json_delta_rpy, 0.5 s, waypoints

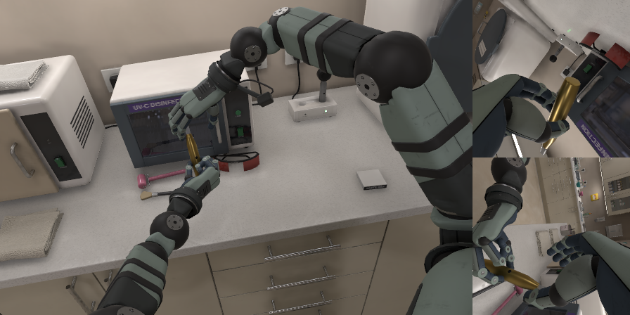R 595 -154 257, 38 -3 -92, 34 94 11, 58, tips 13 4 105, 18 74 105, 3 75 105, -10 75 102. L 609 -149 161, 84 -54 1, 54 84 2, 16, tips 11 -23 104, 20 -52 105, 6 -52 106, -9 -36 47. Camera 150 226 642, 52 -57 -63, -79 -60 -10

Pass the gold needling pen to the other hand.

{"right": {"position": {"x": 16.9, "y": -0.2, "z": -33.6}, "rotation": {"roll": -0.5, "pitch": 2.6, "yaw": 0.7}, "grip": 0.60, "thumb": {"thumb_x": 0.0, "thumb_y": 4.0, "thumb_z": 0.0}, "index": {"index_x": 0.0, "index_y": -6.1, "index_z": 0.0}, "middle": {"middle_x": 0.0, "middle_y": -6.6, "middle_z": 0.0}, "ring": {"ring_x": 0.0, "ring_y": -6.2, "ring_z": 0.0}}, "left": {"position": {"x": 0.0, "y": -0.1, "z": 0.0}, "rotation": {"roll": 0.0, "pitch": 0.1, "yaw": 0.1}, "grip": 0.02, "thumb": {"thumb_x": 1.1, "thumb_y": -15.3, "thumb_z": -4.4}, "index": {"index_x": -1.0, "index_y": 6.1, "index_z": -1.9}, "middle": {"middle_x": -1.1, "middle_y": 9.0, "middle_z": -3.0}, "ring": {"ring_x": 0.0, "ring_y": -0.1, "ring_z": 0.0}}}
